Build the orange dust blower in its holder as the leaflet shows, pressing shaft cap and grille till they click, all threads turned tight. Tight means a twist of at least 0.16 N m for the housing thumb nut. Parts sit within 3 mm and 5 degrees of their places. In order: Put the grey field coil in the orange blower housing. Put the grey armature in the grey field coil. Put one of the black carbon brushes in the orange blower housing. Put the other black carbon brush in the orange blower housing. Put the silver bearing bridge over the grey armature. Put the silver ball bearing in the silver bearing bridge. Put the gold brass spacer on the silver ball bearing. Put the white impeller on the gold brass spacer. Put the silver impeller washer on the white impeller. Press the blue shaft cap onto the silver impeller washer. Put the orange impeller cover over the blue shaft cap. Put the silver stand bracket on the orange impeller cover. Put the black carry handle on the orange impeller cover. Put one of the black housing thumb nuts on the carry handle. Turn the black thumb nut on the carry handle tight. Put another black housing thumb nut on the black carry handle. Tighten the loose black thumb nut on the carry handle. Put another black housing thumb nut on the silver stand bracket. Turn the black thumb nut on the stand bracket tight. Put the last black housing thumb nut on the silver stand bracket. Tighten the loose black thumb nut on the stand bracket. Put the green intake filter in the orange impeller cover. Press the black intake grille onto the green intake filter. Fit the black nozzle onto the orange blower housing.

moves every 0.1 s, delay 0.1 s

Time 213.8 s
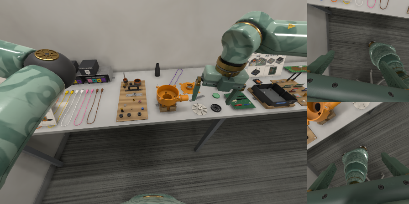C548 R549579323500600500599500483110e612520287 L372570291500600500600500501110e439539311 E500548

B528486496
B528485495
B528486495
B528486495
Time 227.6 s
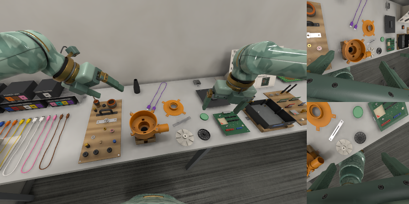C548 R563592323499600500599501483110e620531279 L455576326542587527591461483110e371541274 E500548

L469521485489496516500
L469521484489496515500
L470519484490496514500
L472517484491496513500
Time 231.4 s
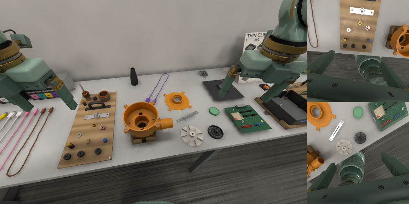C548 R563562312499600500599501483110e621517269 L428562300501600500600499501110e368525263 E500548

L500507510500503500491
L500515522500507500476
L499523534500510501500
L499528541500512501485
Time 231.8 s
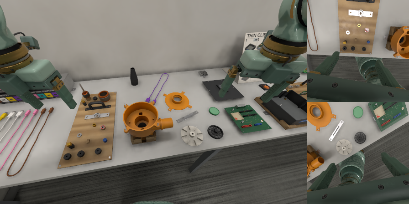C548 R563562312499600500599501483110e621517269 L428567306501600500600499494086e370528268 E500548

L499531544500513500500
L499531545501514500485
L498530545502514500500
L499530545501513500484
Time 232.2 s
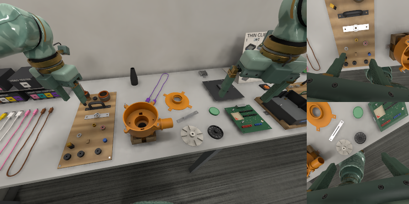C548 R563562312499600500599501483110e621517269 L428579325500600499597499475056e376536278 E500548

L499531545501513500500
L499531545502513501485
L499530545502514501500
L499530545501514500485
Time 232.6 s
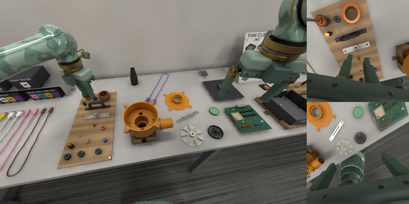C548 R563562312499600500599501483110e621517269 L428593344500600498590500456025e387545288 E500548

L499530544501513500500
L499528542502513500497
L499522533502510500500
L499515522502507501500
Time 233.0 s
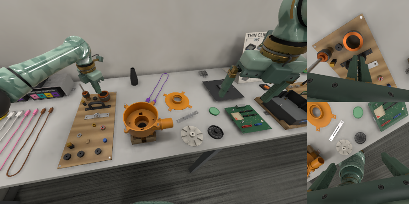C548 R563562312499600500599501483110e621517269 L428605363501600498580498440004e401552297 E500548

L499507512
L500502504
hold
hold
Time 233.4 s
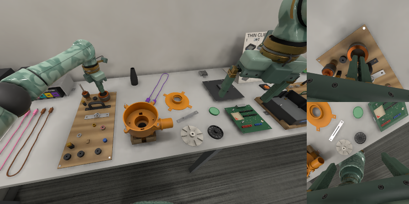C548 R563562312499600500599501483110e621517269 L428608367500600499577500436004e405553299 E500548

hold
hold
L500509499
L500518499
L500520500
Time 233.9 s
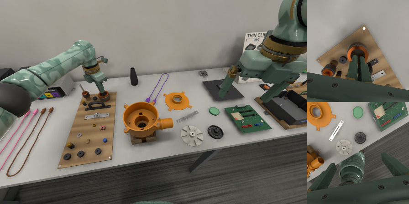C548 R563562312499600500599501483110e621517269 L428611367500600500577500437004e405555298 E500548

L500517500
L499510499
L500503499500501500521
hold
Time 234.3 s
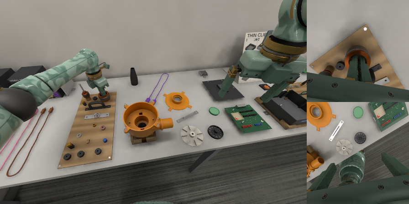C548 R563562312499600500599501483110e621517269 L428617367500600500577500436004e406558298 E500548

L500499500
hold
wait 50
L500498499
hold
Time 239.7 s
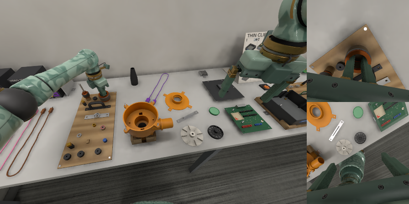C548 R563562312499600500599501483110e621517269 L428617367500600499577500436016e406558298 E500548

hold
L500498499
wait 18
L501485499
L504472498
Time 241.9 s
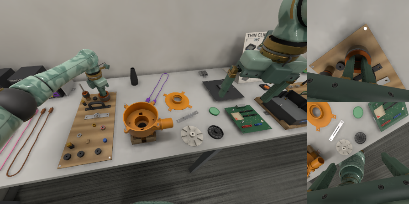C548 R563563312499600500599501483110e621517269 L428616367500600499577500436016e405557298 E500548

L514463494
L526460488
L535464484
L541470481
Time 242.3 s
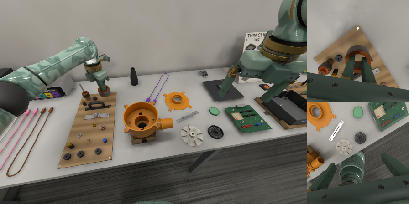C548 R563563312499600500599501483110e621517269 L435601364499600500577500436016e404550299 E500548

L544474478
L544474476499499499500
L542474473
L541475469
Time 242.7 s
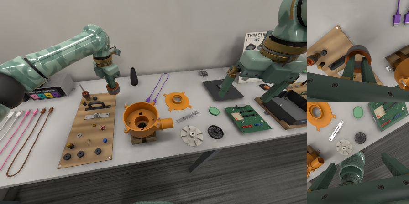C548 R563563312499600500599501483110e621517269 L453590354500600500577500437016e406543300 E500548

L538476465
L536477462
L534477460
L532478459
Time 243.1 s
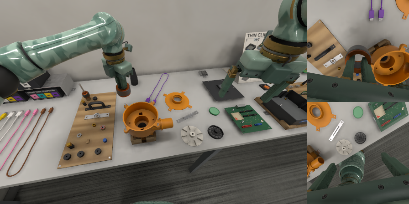C548 R563563312499600500599501483110e621517269 L469581339500600500577500436016e408535301 E500548

L531481458
L531487459
L526502466e514498505
L519516474
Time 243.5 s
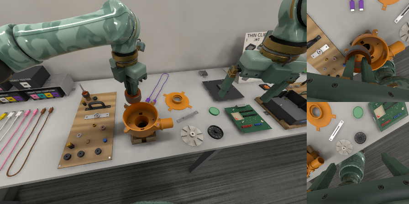C548 R563562312499600500599501483110e621517269 L481575322499600500577500436016e413529303 E500548

L511528486
L505532493
R500499499 L501529496
L500523498
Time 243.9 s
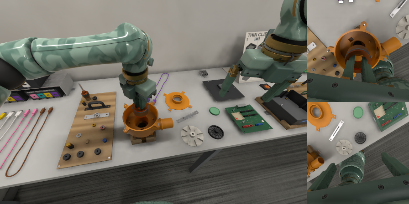C548 R563562311499600500599501483110e621517269 L486587316500600499577500436016e414537303 E500548

L500512500
L500503500
hold
hold
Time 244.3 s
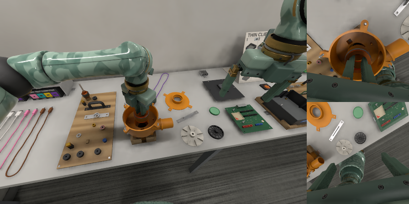C548 R563562311499600500599501483110e621517269 L486592316500600499577499436017e414540303 E500548

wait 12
L498508498
L496517496
L497518497
L499515499
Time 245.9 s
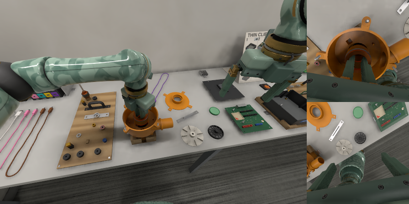C548 R563562311499600500599501483110e621517269 L485598316500600499577499436017e413544303 E500548

L500512499e501512499
L499510499e501511499
L499505499
hold
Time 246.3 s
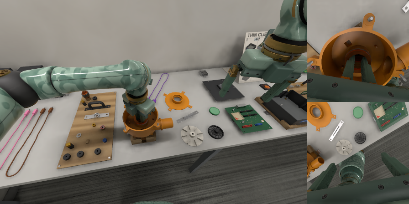C548 R563562311499600500599501483110e621517269 L485602316500600499577499436017e413548303 E500548

hold
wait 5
L500507500
L500515500
L500516499
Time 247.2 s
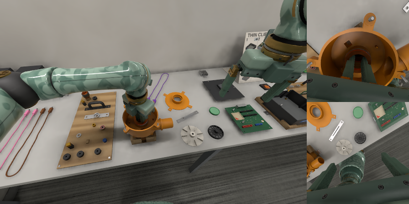C548 R563562311499600500599501483110e621517269 L485605316500600499577499437017e413551302 E500548

L499511499
L499505499
L500501500500500501500
L500501500
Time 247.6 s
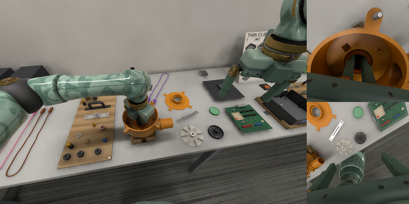C548 R563562312499600500599501483110e621517269 L485609316500600499577499437016e413552302 E500548

hold
hold
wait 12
L499500499
L499498499500500500492
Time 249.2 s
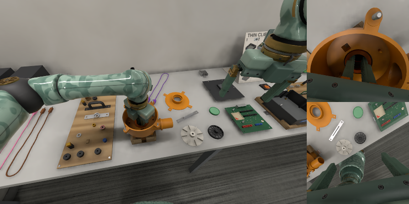C548 R563562311499600500599501483110e621517269 L485609316500600499577500436016e413552302 E500548

hold
hold
hold
L500498500
L500488499
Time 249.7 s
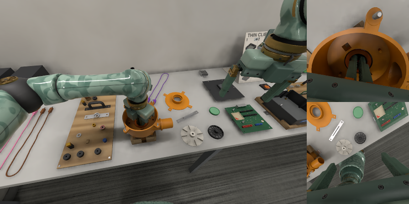C548 R563562311499600500599501483110e621517269 L484608316500600499577500436007e413552302 E500548

L500476499
L501463499
L499454501e500469502
L491455506
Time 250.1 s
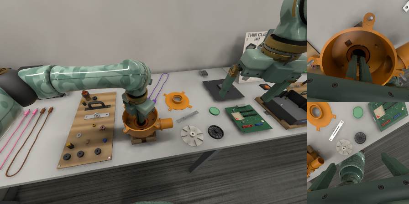C548 R563562311499600500599501483110e621517269 L484596315500600500577500436007e413541303 E500548

L481461512499500500503
L469476518
L461491523500500500500
L456498526
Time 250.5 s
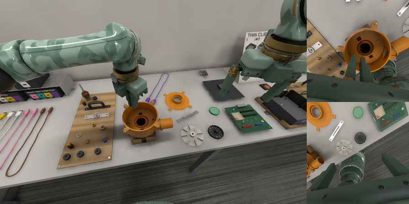C548 R563562311499600500599501483110e621517269 L474583322500600499577500436010e404535300 E500548

L456499526500500500504
L456499526e478509488
L457499526
L457499526
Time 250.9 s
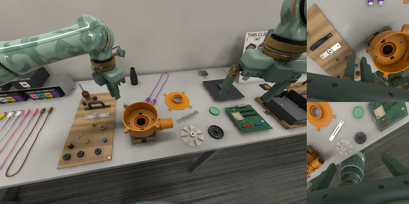C548 R563562311499600500599501483110e621517269 L456582333500600499577499436014e394538294 E500548

L456499526501500501504
L456499526
L456499526
L457499526501500500500
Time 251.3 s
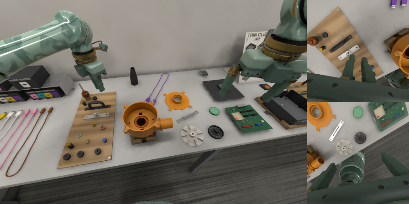C548 R563562311499600500599501483110e621517269 L437582345500600499577500436018e390539291 E500548

L458499525501500500504
L457498525
L457499526
L459501525
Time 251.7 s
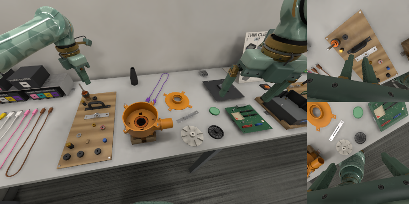C548 R563562311499600500599501483110e621517269 L418582356500600499577499436022e390540292 E500548

L463503523
L475509516
L489514508501500501503
L497510503
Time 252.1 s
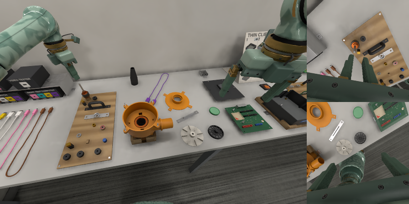C548 R563562311499600500599501483110e621517269 L405585365500600499577499436022e395542294 E500548

hold
hold
hold
hold
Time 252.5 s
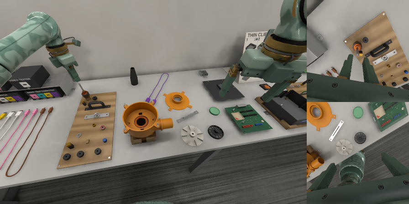C548 R563562311499600500599501483110e621517269 L404587365500600499577500436025e395542294 E500548

hold
L499508500501500500500
L498516500
L499521500
L500522500
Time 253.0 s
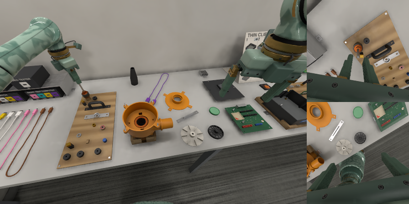C548 R563562311499600500599501483110e621517269 L404592365500600500577500436025e394546294 E500548

L500520499
L500516499
L500509499
hold
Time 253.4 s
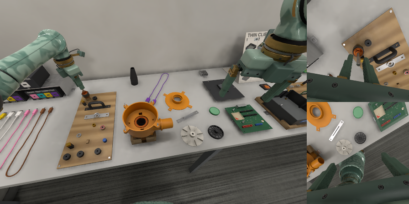C548 R563562311499600500599501483110e621517269 L404600365500600500577500436025e394549293 E500548

hold
L500500500500500500475
L500500500
hold
hold
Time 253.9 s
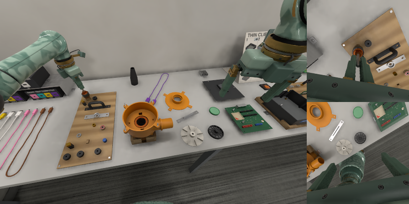C548 R563562311499600500599501483110e621517269 L404600365500600500577500436007e394549293 E500548

hold
hold
L500487499
L501474499
L507461496
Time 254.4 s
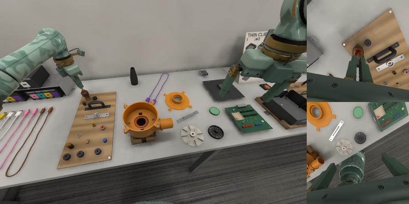C548 R563562311499600500599501483110e621517269 L404595365500600500577500436007e394547293 E500548

L516457490
L527463483
L536474478
L542480475
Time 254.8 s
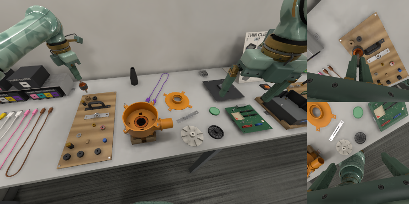C548 R563562311499600500599501483110e621517269 L415580359499600501577501436007e391540292 E500548

L544482473
L544482473
L544482473
L544482473
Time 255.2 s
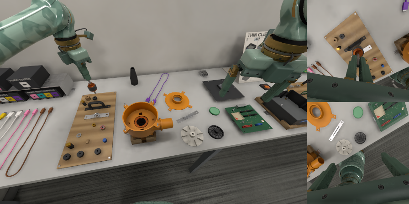C548 R563562311499600500599501483110e621517269 L433573348499600501577501436007e390534291 E500548

L545483473499500499500
L544483474
L544482473
L544482473
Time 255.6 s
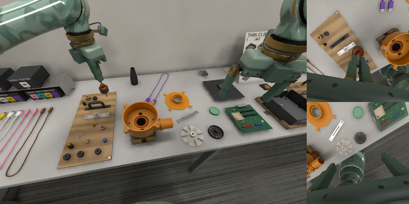C548 R563562311499600500599501483110e621517269 L451566337499600500577501436007e395527293 E500548

L545482473e520483508
L544482473e522484508
L543483473
L543487473
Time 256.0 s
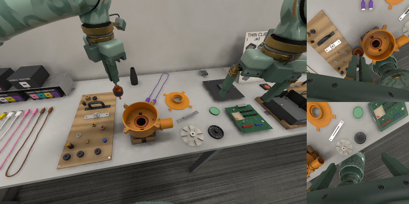C548 R563562311499600500599501483110e621517269 L470559325499600500577500436007e405519297 E500548

L541494475
L533507480500500499500
L522520487
L511529493
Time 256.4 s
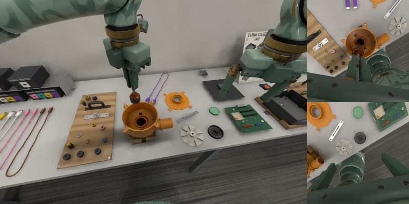C548 R563562311499600500599501483110e621517269 L484562317500600500577500436007e414517300 E500548

L504532497
L501529498e498523505
L500522499e499520504
L499512499
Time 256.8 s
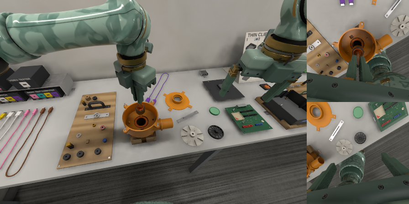C548 R563562311499600500599501483110e621517269 L485574316500600500577500436007e414526302 E500548

L499503500
hold
hold
L499508499
L498517499
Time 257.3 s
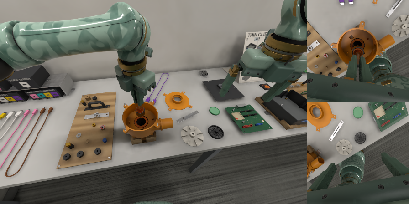C548 R563562311499600500599501483110e621517269 L485576316500600500577500436007e413528302 E500548

L498522500
L499522500
L500521499
L500519499
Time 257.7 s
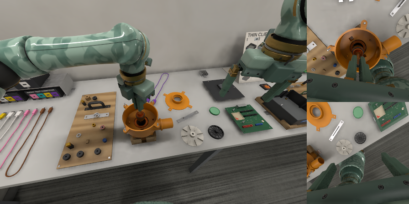C548 R563562311499600500599501483110e621517269 L484585316501600500577499436007e413535303 E500548

L499515499
L499511499
L500506499
L500501499500500501500
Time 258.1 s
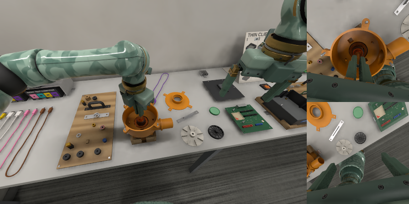C548 R563562311499600500599501483110e621517269 L484592316501600500577499436007e412539303 E500548

hold
hold
L500507500
L500514500e501515500
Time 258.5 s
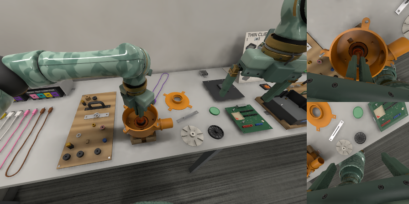C548 R563562311499600500599501483110e621517269 L484592316500600500577500436007e413539303 E500548

L500516499
L500512499
L499506499
hold
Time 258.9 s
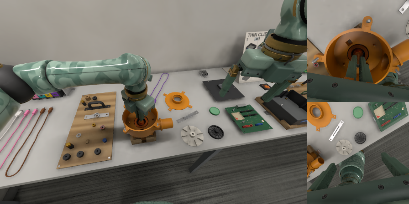C548 R563562311499600500599501483110e621517269 L485599316500600500577500436008e413544303 E500548

hold
hold
L500499500500500500500
hold
hold
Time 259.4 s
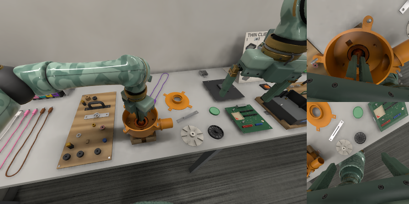C548 R563562311499600500599501483110e621517269 L484599316501600500577499436007e412545303 E500548

hold
L500500499500500500515
hold
hold
hold
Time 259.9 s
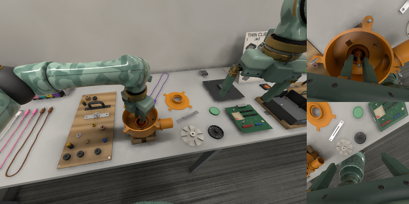C548 R563562311499600500599501483110e621517269 L484599316501600499577499436022e412545303 E500548

L500494500
L500483500
L497471499
L491460497
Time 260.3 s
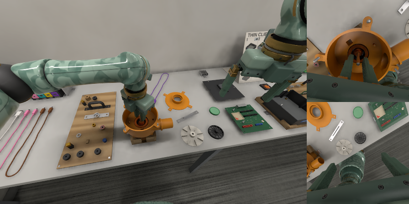C548 R563562311499600500599501483110e621517269 L484594316501600500577499436022e412540303 E500548

L485461495500496500500
L479477493500489500500
L473494492500484501500
L467506491500481501500e471501486
